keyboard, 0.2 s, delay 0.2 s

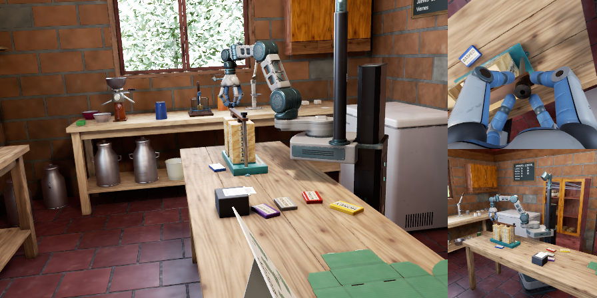R 30 260 2250, 0 100 0, 91 0 41, 44, tips 0 -32 157, 32 0 157, 0 31 157, -32 0 157. Base. Camera 567, -1 22 97, 100 5 0

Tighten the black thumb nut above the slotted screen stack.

> q23
